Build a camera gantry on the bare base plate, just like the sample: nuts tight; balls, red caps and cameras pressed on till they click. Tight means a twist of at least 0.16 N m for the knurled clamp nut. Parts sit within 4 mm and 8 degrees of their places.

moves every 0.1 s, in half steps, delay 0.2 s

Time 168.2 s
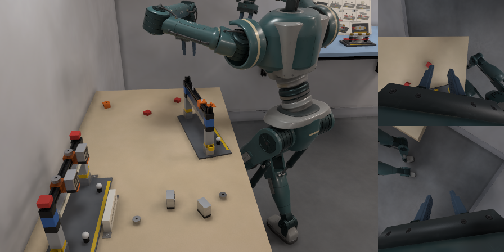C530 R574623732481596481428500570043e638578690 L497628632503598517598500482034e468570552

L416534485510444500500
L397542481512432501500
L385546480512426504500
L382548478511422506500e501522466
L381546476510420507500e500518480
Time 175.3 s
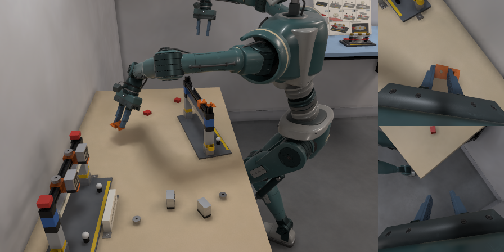C530 R509623688491596475406500533043e584578677 L431663518466587464428500569028e486586479

B494505526
B498502512
B499502509
B499506518
B497511534
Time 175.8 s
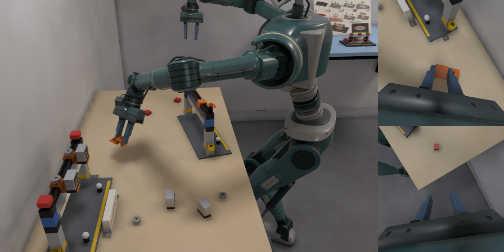C530 R498623676494596474403500524043e574578672 L436663499469587461422500562028e494586465

B496515548
B494517559
B493520566
B493521571
B493522573
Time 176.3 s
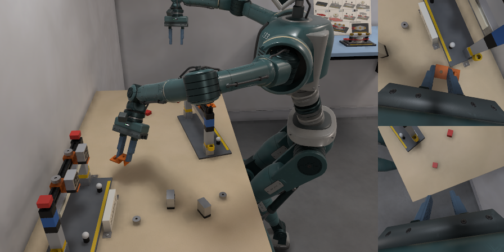C530 R475623647499596473400500506043e551578657 L447663462477587456411500547028e510586439

B493521572
B493520567
B494517559
B495514548
B497511536
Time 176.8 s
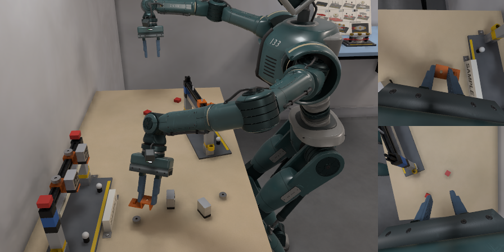C530 R454622600506596474402500480043e524578629 L473663414489587452403500522028e540586409

B498507522
hold
hold
hold
hold
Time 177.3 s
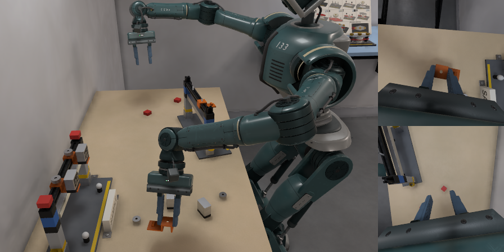C530 R450623587507596474404500473043e518578621 L483663403493587451401500515028e550586402

hold
hold
hold
L502490511500506500500
L503476527500514500500
L504454548498524499500
